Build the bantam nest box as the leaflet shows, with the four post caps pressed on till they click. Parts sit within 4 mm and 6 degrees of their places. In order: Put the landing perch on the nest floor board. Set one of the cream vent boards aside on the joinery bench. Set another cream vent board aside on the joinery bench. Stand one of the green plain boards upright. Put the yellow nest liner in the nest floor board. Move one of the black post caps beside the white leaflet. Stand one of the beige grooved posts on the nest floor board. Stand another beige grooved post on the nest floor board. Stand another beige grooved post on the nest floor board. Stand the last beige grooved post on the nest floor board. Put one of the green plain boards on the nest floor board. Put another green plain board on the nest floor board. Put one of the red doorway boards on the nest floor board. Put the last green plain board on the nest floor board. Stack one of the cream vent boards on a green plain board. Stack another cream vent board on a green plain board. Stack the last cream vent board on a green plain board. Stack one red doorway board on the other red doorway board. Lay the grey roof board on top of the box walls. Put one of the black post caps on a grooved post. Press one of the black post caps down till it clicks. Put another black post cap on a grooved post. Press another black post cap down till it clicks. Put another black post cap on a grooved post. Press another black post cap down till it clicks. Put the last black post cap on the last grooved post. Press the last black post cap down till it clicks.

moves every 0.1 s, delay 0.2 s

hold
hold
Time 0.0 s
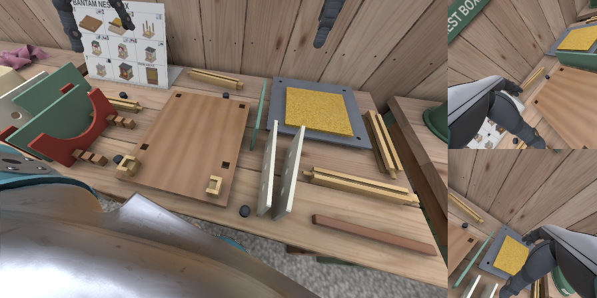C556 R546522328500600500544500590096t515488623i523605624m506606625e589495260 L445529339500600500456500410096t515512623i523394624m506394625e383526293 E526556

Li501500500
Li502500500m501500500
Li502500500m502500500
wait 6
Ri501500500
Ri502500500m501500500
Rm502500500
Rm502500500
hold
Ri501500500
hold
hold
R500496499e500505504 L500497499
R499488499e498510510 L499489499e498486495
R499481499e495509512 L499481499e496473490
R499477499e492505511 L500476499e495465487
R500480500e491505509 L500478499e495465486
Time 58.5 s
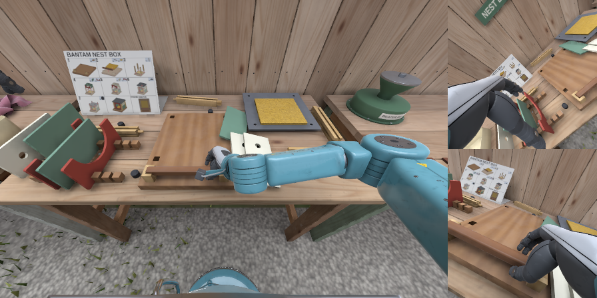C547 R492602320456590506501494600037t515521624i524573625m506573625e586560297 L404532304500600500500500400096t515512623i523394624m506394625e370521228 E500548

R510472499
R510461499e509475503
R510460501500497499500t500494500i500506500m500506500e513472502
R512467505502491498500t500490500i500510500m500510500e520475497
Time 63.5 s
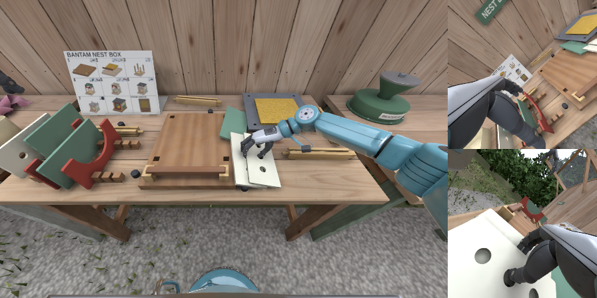C547 R531611345471596501404471501042t515518625i524575625m506575625e605559289 L404532304500600500500500400096t515512623i523394624m506394625e370521228 E500548

hold
R500498500
R500492500
R500482500
R500473500
R500466500e506481501
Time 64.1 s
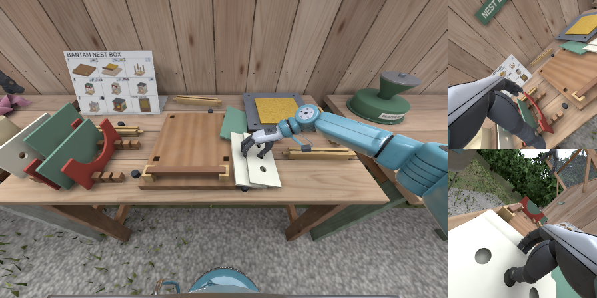C547 R531610345472596501404472501040t515519624i524574625m507574625e605558289 L404532304500600500500500400096t515512623i523394624m506394625e370521228 E500548

R500463500e505479502
R500465500
R500472499
R500482499
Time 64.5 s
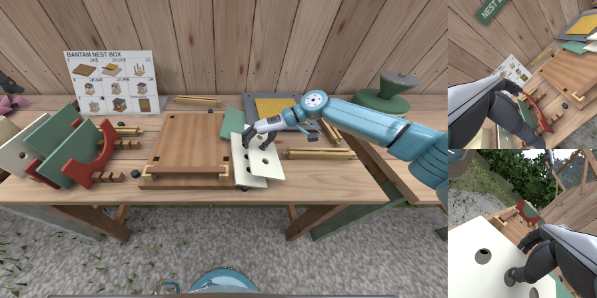C547 R531597345472596501404472501040t515519624i524574625m507574625e607551289 L404532304500600500500500400096t515512623i523394624m506394625e370521228 E500548

hold
hold
hold
hold
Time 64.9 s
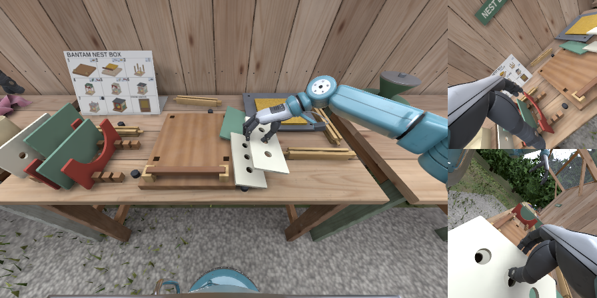C547 R531589344472596501404472501040t515519624i524574625m507574625e608548289 L404532304500600500500500400096t515512623i523394624m506394625e370521228 E500548

R505499499500504499500
R510499498499508498500
R517499497498513498500
R521500496498516498500
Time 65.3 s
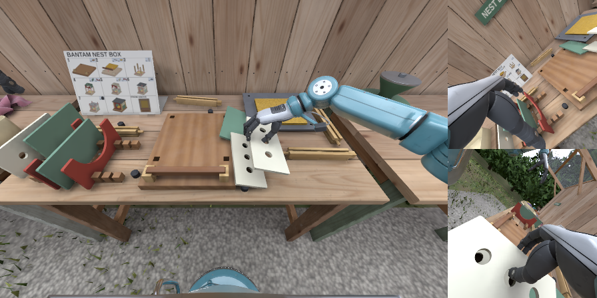C547 R532589344472596502404472505040t515519624i524574625m507574625e609548288 L404532304500600500500500400096t515512623i523394624m506394625e370521228 E500548

R524500495498518497500
R525499494497519497500e523487478
R526499493497519498500e522486477
R528499494497519498500
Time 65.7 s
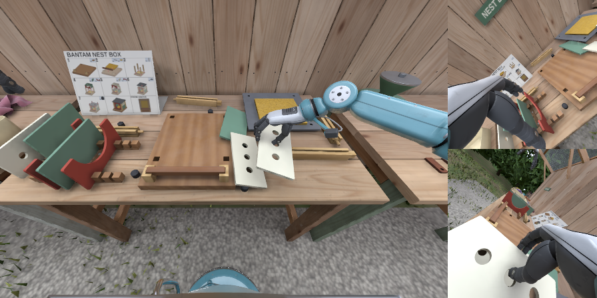C547 R541589343477597505407476528040t515519624i524574625m507574625e618545281 L404532304500600500500500400096t515512623i523394624m506394625e370521228 E500548

R529499494497519497500t503522495i498490498
R530499494497519497500
R531500493497518497500
R532500493497518497500
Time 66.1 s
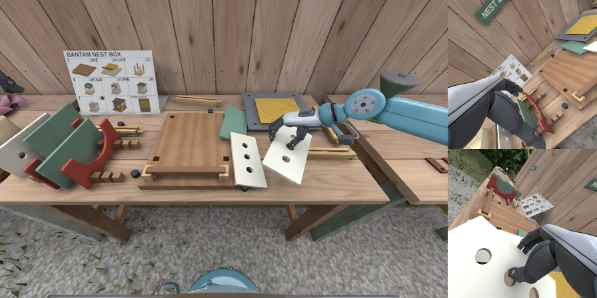C547 R553589340482598507418481553040t515519624i524574625m507574625e626540271 L404532304500600500500500400096t515512623i523394624m506394625e370521228 E500548

R534500493497519497500
R534501493497519497500
R533502493497519497500
R532504493497519497500
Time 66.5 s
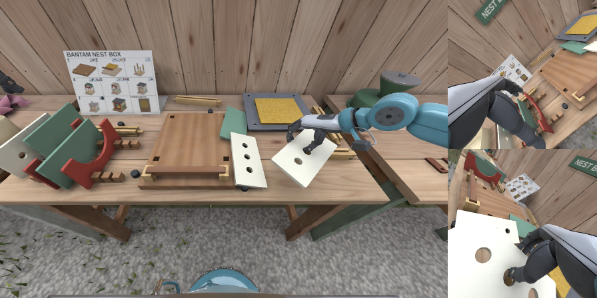C547 R567589337487599507434486574040t516519625i524574625m507574625e632538261 L404532304500600500500500400096t515512623i523394624m506394625e370521228 E500548

R531508494497519497500
R530511494497519497500
R528515494497519497500
R527518495497519497500
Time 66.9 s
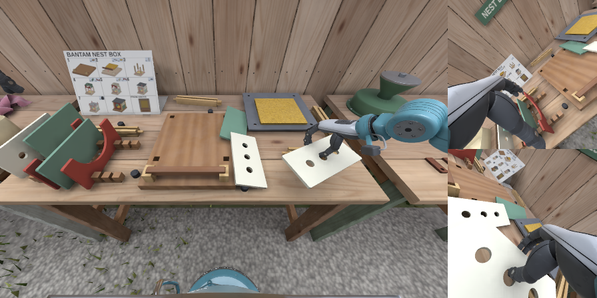C547 R581591334493600506457492590040t516519625i524574625m507574625e636538252 L404532304500600500500500400096t515512623i523394624m506394625e370521228 E500548

R525522495497518497500
R523524496497518497500t500522495m499489497
R521528495497517497500
R518529496498515498500
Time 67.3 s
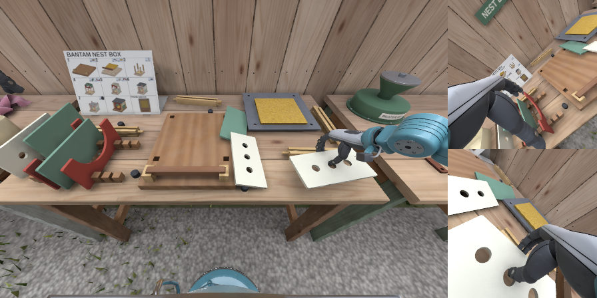C547 R592600332498600503482497598040t516519625i524574625m507574625e637539247 L404532304500600500500500400096t515512623i523394624m506394625e370521228 E500548

R513528498499510498500e499502504
R507524499499506499500
R502513500
hold
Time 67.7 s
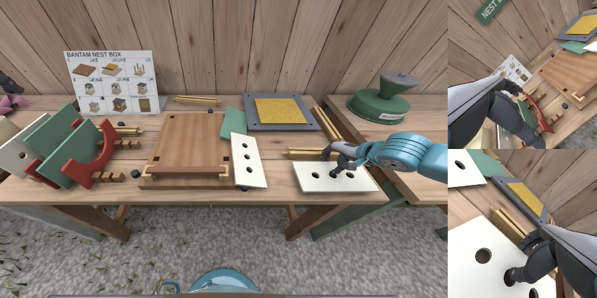C547 R599612331501600500501500600040t515519624i523574625m506574625e637541248 L404532304500600500500500400096t515512623i523394624m506394625e370521228 E500548

hold
hold
R500503500500499500500
R500507500
R500509499500499500500
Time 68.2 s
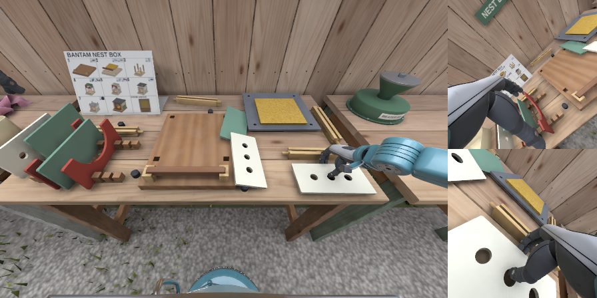C547 R599614331501600500502500600040t515519624i523574625m506574625e637542249 L404532304500600500500500400096t515512623i523394624m506394625e370521228 E500548

R499508500500499500500
hold
hold
hold
